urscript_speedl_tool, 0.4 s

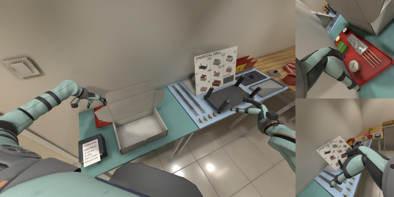R 399 399 308, -50 43 75, 83 -2 56, 81, tips 13 -10 103, 18 89 104, 3 90 105. L -322 586 449, -15 99 4, -90 -12 -43, 81, tips 13 15 101, 18 -82 105, 3 -82 105. Base. Head 16 49. Camera 691, 0 76 65, 100 0 0

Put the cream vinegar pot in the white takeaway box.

speedl(in_tool([-0.001, 0.002, 0.001, 0.00, 0.00, 0.00]), a=5) # right
rq_move(0) # right
set_thumb([0.000, 0.000, 0.000]) # right
set_index([0.000, 0.000, 0.000]) # right
set_middle([0.000, 0.000, 0.000]) # right
speedl(in_tool([-0.013, -0.065, 0.118, -0.04, -0.04, 0.08]), a=5) # left
rq_move(46) # left
set_thumb([0.000, -0.029, 0.004]) # left
set_index([0.000, 0.000, 0.000]) # left
set_middle([0.000, 0.002, 0.001]) # left
set_base([0.000, 0.000, 0.000])
set_head([0.00, 0.00])
